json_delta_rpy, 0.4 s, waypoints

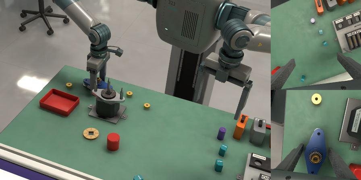R 489 -171 13, 0 0 -100, 97 23 0, 76. L 582 371 265, 0 0 -100, 0 100 0, 128. Camera 1545 633 1051, -68 -40 -62, -56 83 8

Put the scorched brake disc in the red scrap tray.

{"right": {"position": {"x": 10.7, "y": 16.0, "z": 120.2}, "rotation": {"roll": -0.4, "pitch": 0.1, "yaw": 1.2}}, "left": {"position": {"x": 0.1, "y": -0.1, "z": 0.1}, "rotation": {"roll": 0.1, "pitch": 0.0, "yaw": 0.0}}}
